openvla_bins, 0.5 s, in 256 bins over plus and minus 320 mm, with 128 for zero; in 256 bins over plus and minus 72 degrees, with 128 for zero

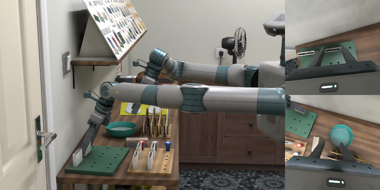R -35 64 1957, -42 89 19, -2 -22 98, 64. L -227 208 1745, -41 87 29, 21 -22 95, 68. Base. Camera 1446, -1 -98 -22

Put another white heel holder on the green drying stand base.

128 128 128 128 128 128 128 128 125 127 128 128 128 115 128 128 128
